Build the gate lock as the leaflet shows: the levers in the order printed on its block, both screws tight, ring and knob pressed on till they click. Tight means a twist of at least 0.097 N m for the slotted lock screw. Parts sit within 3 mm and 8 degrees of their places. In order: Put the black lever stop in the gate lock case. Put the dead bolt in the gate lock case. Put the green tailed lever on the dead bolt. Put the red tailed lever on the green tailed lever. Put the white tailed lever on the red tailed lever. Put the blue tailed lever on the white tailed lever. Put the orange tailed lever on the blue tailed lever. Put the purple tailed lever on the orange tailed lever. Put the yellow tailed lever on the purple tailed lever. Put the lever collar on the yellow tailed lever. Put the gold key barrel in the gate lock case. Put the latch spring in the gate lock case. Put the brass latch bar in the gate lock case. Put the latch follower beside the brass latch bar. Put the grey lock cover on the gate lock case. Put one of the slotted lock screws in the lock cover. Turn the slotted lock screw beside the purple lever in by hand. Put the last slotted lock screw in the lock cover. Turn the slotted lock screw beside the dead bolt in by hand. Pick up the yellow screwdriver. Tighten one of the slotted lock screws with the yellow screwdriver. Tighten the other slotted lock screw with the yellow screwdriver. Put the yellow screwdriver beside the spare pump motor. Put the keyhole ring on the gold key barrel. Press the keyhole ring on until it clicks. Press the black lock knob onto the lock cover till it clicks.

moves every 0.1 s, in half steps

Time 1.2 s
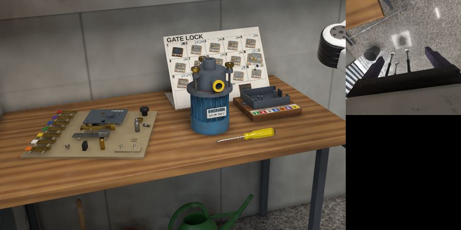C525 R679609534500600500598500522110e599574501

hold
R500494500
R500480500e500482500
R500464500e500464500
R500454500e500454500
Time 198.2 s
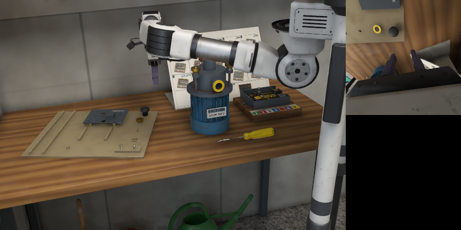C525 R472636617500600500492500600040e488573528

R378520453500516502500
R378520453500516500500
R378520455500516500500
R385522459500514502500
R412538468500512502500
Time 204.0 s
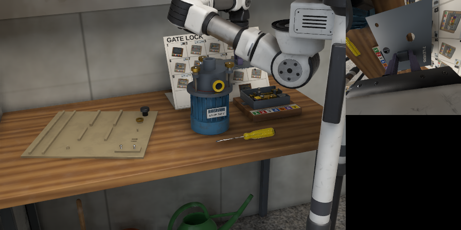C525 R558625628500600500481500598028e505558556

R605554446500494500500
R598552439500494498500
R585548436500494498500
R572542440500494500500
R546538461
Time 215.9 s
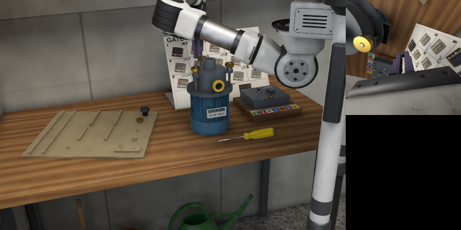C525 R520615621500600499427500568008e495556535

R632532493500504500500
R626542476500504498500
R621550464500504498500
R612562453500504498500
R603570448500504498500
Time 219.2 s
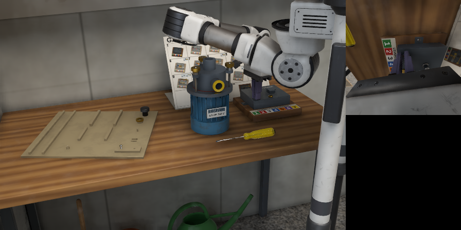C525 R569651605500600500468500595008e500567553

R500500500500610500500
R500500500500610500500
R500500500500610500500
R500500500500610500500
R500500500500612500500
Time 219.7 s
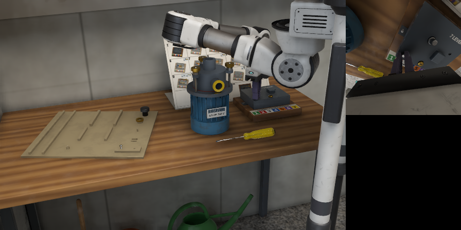C525 R569651605500600500564500577008e500569553

R500500500500612500500
R500500500500610500500
R500500498500610500500
R500500498500612500500
R498500498500612500500
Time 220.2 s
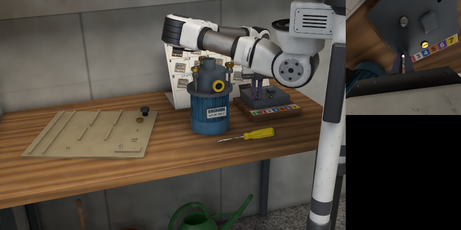C525 R569651605500600500599500485008e499572553

R498500498500604500510
R498500498500566502507
hold
hold
R500500500500500500500
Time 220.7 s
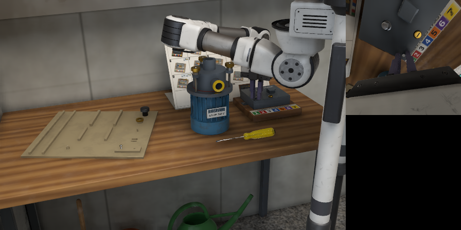C525 R569651605500600500585500448015e499573553

hold
R500500500500492500500
R500500500500452500500
R500500500500410500500
R500500500500390500500
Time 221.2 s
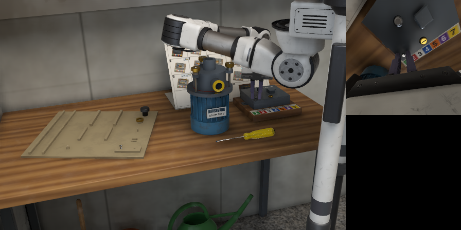C525 R569651605499600500599501489015e499572553

R500500500500388498500
R500500500500386498500
R500500500500386500500
R500500500500386500500
R500500500500386498500
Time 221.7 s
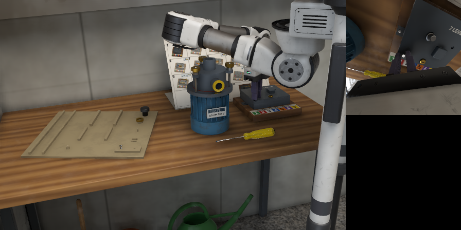C525 R569651605500600500559500581015e499570553

R500500500500386498500
R500500500500386500500
R500500500500388500500
R500500500500388498500
R500500500500386498500
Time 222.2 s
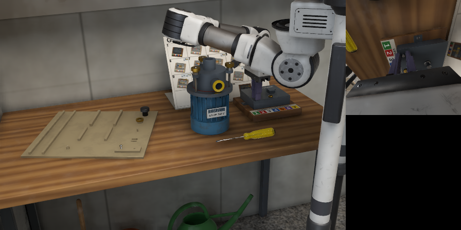C525 R569651605500600500459500591015e500567553

R500500500500386500500
R500500500500386500500
R500500500500386500500
R500498500500386500500
R500498500500386500500
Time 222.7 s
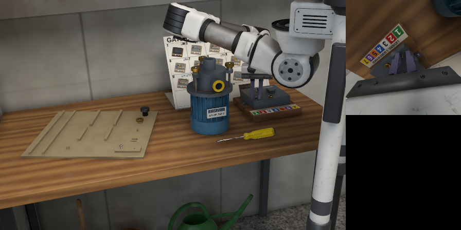C525 R569651605500600500400500509015e501564553

R500500500500386498500
R500500500500388498500
R500500500500388500500
R500500500500386500500
R500500500500386500500
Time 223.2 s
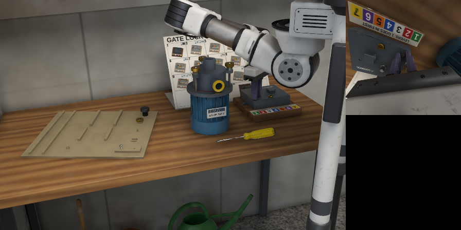C525 R569651605500600500435500424015e503560553

R500500500500386500500e496512500
R502500500500386500500
R500500500500394498485e500504500
R500500500500434500500
R500500500500476500500
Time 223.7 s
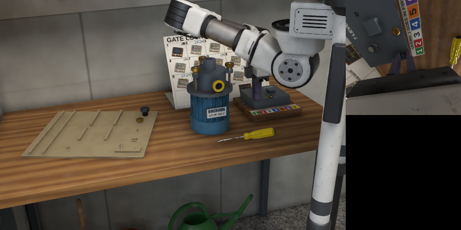C525 R569651605500600500521501402010e503560553

hold
hold
hold
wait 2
R500500500500546500500
R500500500500592500500
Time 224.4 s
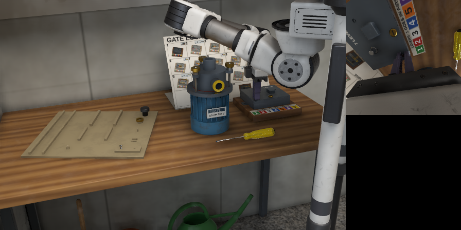C525 R569651605500600500499500400008e502561553

R500500500500612500500
R500500500500612500500
R500500500500612500500
R500500500500612500500
R500500500500614500500
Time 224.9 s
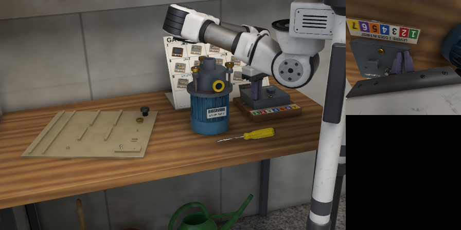C525 R569651605500600500413500450008e501565553

R500500500500614500500
R500500500500612500500
R500500500500612500500
R500500500502614500500
R498500498502614500500
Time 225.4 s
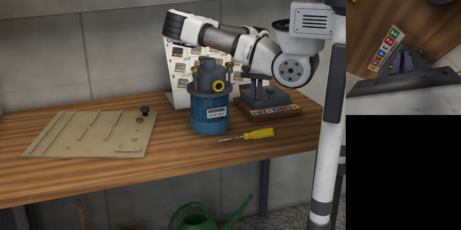C525 R569651605501600500414500551008e500568553

R498500498500612502500
R498500500500612502500
R498500500500614502500
R498500500500614500500
R498500500500612502500
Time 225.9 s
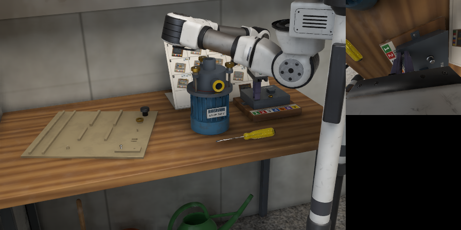C525 R569651605501600500501500600008e499571553

R498500500500612502500
R498500500500614502500
R498500500500614500500
R498500500500612500500
R498500500500612502500
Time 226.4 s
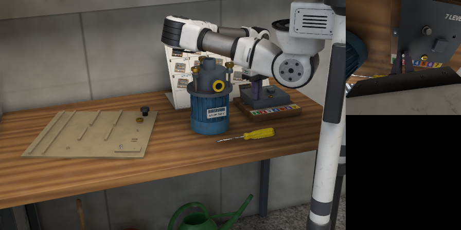C525 R569651605500600500587500550008e499573553

R498500500502614502500
R498500500500614502500
R498500500500612502500
R498500502500606500510
R498500502500568500507
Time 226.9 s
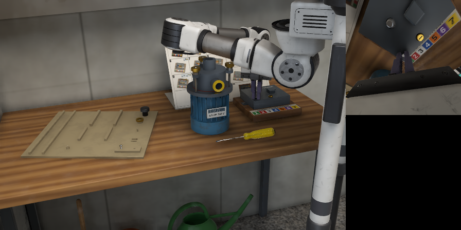C525 R569651605500600500589499454008e498574553

hold
hold
hold
R502500500
R502500500500492500500
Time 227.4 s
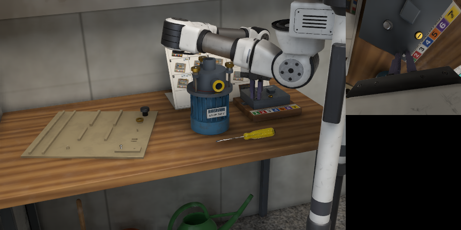C525 R569651605500600500587500451015e498574553

R502500500500454500500
R500500500500412500500
R500500498500392500500
R500500498500388500500
R500500500500386500500
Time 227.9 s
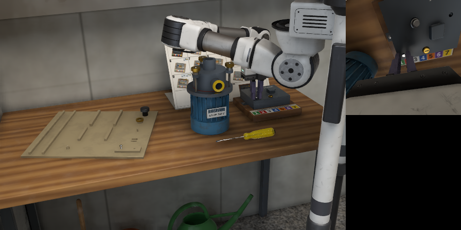C525 R569651605500600500594500533015e499573553

R500500500500386500500
R500500500500386500500e500500500
R500500500500388498500
R500500500500388498500
R500500500500386500500
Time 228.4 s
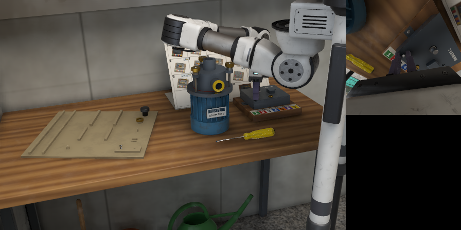C525 R569651605500600500518500598015e499572553

R500500500500386500500
R500500500500388500500
R500500500500388500500
R500500500500386500500
R500500500500386498500
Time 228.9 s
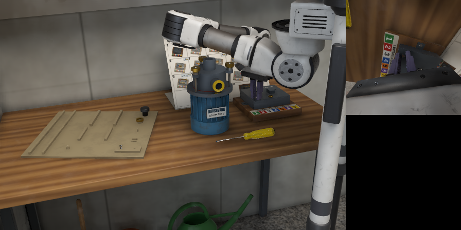C525 R569651605500600500424500565015e500569553

R500500500500388498500
R500500500500388500500
R500500500500386500500
R500500500500386500500
R500500500500388500500
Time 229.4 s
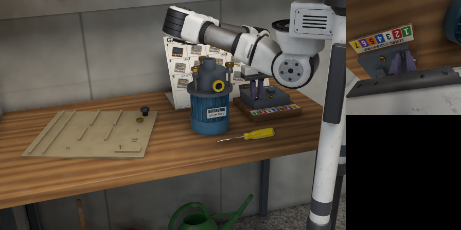C525 R569652605500600500406500466015e500566553

R500500500500388500500
R500498500500386500500
R500498500500386500500
R500500500500388498500e504494502
R500502500500388498500
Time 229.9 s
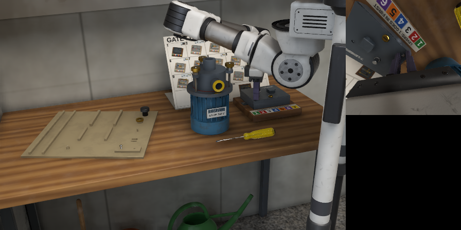C525 R569651605500600500482500402015e502563553

R500500500500394500485
R500500500500434500500
R500500500500476500500
R500500500
hold
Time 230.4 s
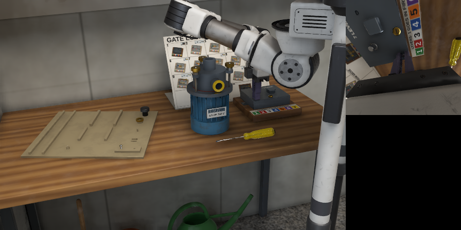C525 R569651605500600500522500402008e502561553

hold
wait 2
R500500500500546500500
R500500500500592500500
R500500500500612500500
R500500500500612500500
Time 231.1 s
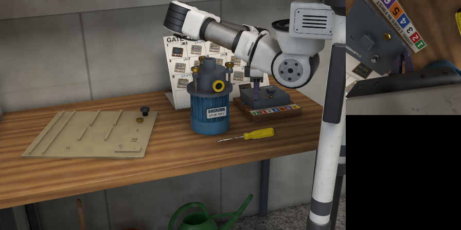C525 R569651605500600500469500405008e502563553

R500500500500612500500
R500500500500614500500
R500500500500614500500
R500500500500612500500
R500500498500612500500
